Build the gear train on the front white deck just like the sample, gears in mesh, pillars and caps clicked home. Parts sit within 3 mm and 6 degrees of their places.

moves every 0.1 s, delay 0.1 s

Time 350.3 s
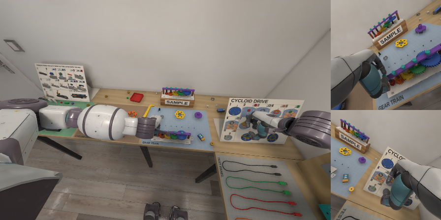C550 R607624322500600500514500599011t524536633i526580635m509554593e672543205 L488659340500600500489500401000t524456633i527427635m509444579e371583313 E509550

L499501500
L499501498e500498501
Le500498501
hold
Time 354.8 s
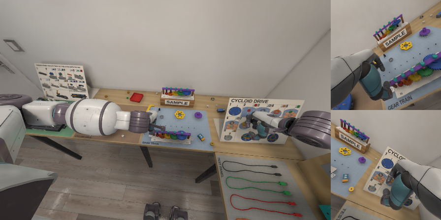C550 R607624322500600501514500599011t524536633i526580635m509554593e672543205 L479647344500600500490500401023t524473634i525412635m509446592e362573309 E509550

L461475516e467471472
L462478515e470474471
L469481514
L476485511500499500500
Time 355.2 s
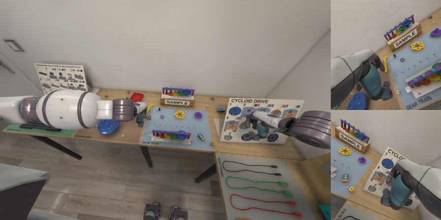C550 R607624322500600501514499599011t524536633i526580635m509554593e672543205 L465637350500600500490500400024t524473634i525412635m509446593e350562298 E509550

L486492506
L492496503
hold
L499499501
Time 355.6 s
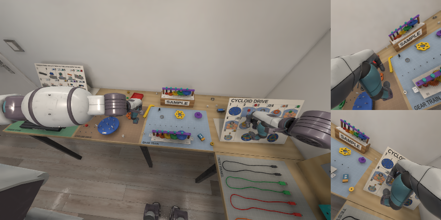C550 R607624322500600500514500599011t524536633i526580635m509554593e672543205 L460635352500600500491500400024t524473634i525412635m509446593e347560294 E509550

hold
hold
hold
hold
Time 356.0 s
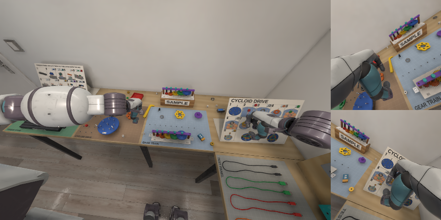C550 R607624322500600500514500599011t524536633i526580635m509554593e672543205 L460635352500600500491500400024t524473634i525412635m509446593e347560294 E509550

hold
hold
hold
hold
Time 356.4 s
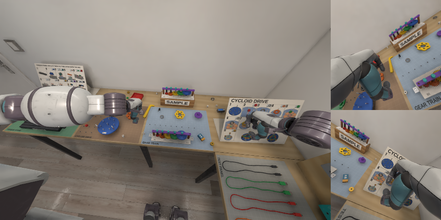C550 R607624322500600500514500599011t524536633i526580635m509554593e672543205 L460635352500600500491500400024t524473634i525412635m509446593e347560294 E509550

done
